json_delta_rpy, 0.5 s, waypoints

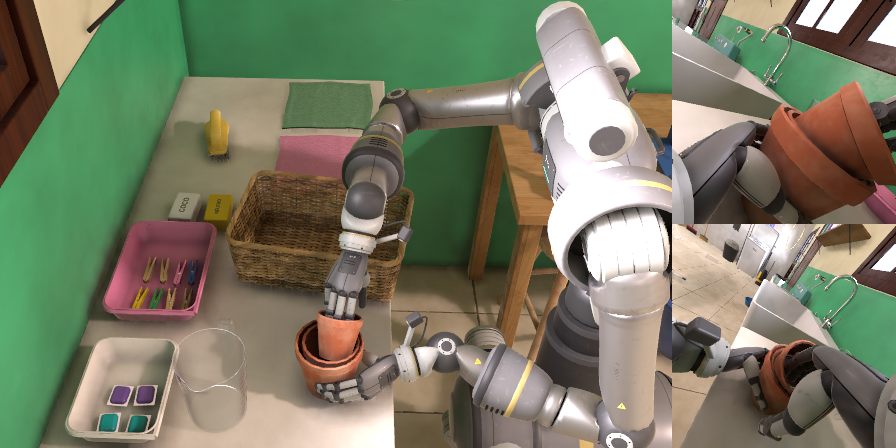R 499 108 118, -5 15 -99, 36 93 12, 57, tips 13 4 105, 17 73 105, 3 75 105, -10 75 102, -23 77 91. L 536 171 51, 90 -39 -21, -40 -92 -1, 81, tips 9 16 101, 18 -92 102, 4 -87 106, -10 -85 103, -23 -84 88. Camera 506 969 1077, 2 -76 -65, -100 -4 0

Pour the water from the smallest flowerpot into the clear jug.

{"right": {"position": {"x": 0.1, "y": 0.1, "z": -3.7}, "rotation": {"roll": -0.9, "pitch": 0.4, "yaw": 0.2}, "grip": 0.46, "thumb": {"thumb_x": 0.0, "thumb_y": 8.2, "thumb_z": 0.0}, "index": {"index_x": 0.0, "index_y": -5.0, "index_z": 0.0}, "middle": {"middle_x": 0.0, "middle_y": -2.0, "middle_z": 0.0}, "ring": {"ring_x": 0.0, "ring_y": -5.7, "ring_z": 0.0}, "little": {"little_x": -0.9, "little_y": -7.4, "little_z": 1.2}}, "left": {"position": {"x": 2.7, "y": 5.1, "z": 0.3}, "rotation": {"roll": -0.3, "pitch": 0.4, "yaw": 0.3}, "grip": 0.96, "thumb": {"thumb_x": 2.0, "thumb_y": -34.0, "thumb_z": 4.0}, "index": {"index_x": -0.8, "index_y": 19.3, "index_z": 4.3}, "middle": {"middle_x": -0.7, "middle_y": 12.9, "middle_z": 0.2}, "ring": {"ring_x": 0.0, "ring_y": 4.2, "ring_z": 0.8}, "little": {"little_x": -0.4, "little_y": -0.9, "little_z": -1.0}}}
